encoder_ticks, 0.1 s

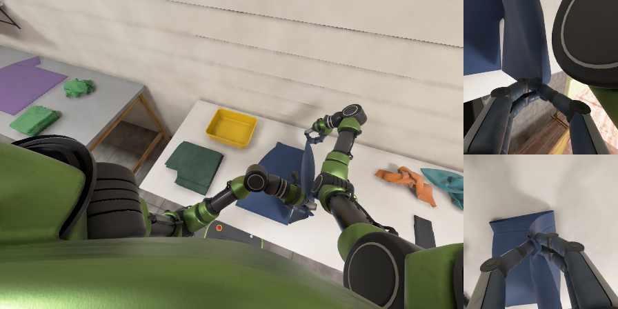R joints 16 35 68 41 -102 96, 664 -311 952, 0 0 -100, -22 -98 0, 0, tips 0 -16 143, 12 0 145, -12 0 145. L joints -51 -5 127 59 -61 130, 253 -225 1078, -8 -68 -73, -17 -72 68, 0, tips 0 5 144, 12 -8 146, -12 -7 146. Torso joints 677. Base. Camera 98 13 1665, 47 11 -88, 22 -97 0
2226,2447,2827,2514,885,3145,0,0,-16,143,12,0,145,-12,0,145,1473,1994,3496,2720,1349,3526,0,0,5,144,12,-8,146,-12,-7,146,677,0,0,2048

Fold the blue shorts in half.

2226,2447,2827,2514,886,3145,0,0,5,133,12,-17,135,-12,-17,135,1473,1993,3496,2720,1349,3526,0,0,-19,129,12,12,136,-12,12,136,677,0,0,2048
